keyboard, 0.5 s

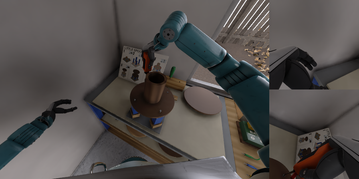R 75 279 445, 6 100 4, -50 -1 87, 34, tips 24 21 124, 19 71 125, 3 69 124. L -383 469 294, 52 57 64, 78 0 -63, 57, tips 15 -11 124, 21 -83 125, 4 -83 125. Base. Head -6 48. Camera 625, 0 74 67, 100 0 0

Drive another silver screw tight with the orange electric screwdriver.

R> f2 x15
